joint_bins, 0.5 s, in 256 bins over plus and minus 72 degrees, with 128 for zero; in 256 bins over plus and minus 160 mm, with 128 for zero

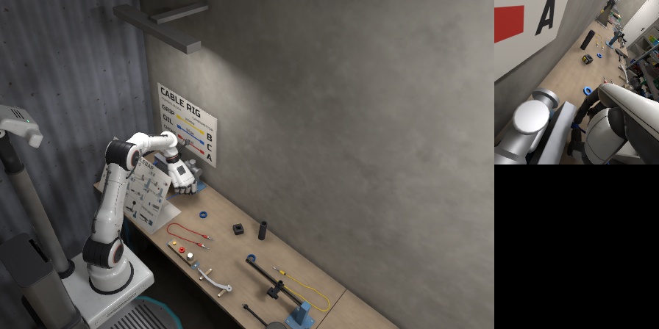R joints -28 33 93 -50 84 112, 595 180 42, 4 15 -99, -9 -98 -15, 1, tips 23 51 154, 27 81 157, 9 64 89, -14 61 79, -31 59 72. Torso joints 528. Base. Camera -222 -851 1439, 58 46 -68, 67 -74 8

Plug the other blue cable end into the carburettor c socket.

128 128 128 128 128 128 12 129 126 128 127 131 128 128 127 140 129 127 137 128 126 135 128 128 128 128
